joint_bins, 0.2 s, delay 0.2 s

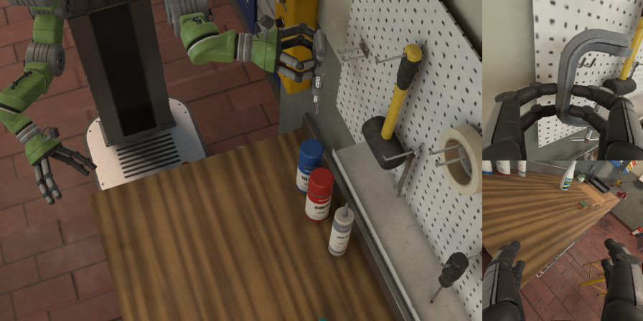R joints 26 -29 78 75 74 -98 49, 585 -248 189, 77 39 -51, 62 -67 42, 126, tips 18 -74 147, 18 74 147, -18 74 147, -18 -74 147. L joints -7 70 44 19 75 95 -69, 731 357 611, 41 91 -6, 91 -41 7, 15, tips 17 17 129, 18 -13 130, -18 -16 129, -18 15 130. Torso joints 719. Camera 1613 -114 1818, -49 16 -86, 34 94 -2

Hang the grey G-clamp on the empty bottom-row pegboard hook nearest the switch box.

128 128 128 128 128 128 128 255 128 128 128 128 128 128 128 128 128 128 128 128 131 163 86 116 116 132 150 0 128 128 128 128 128 128 128 128 128 128 128 128 128
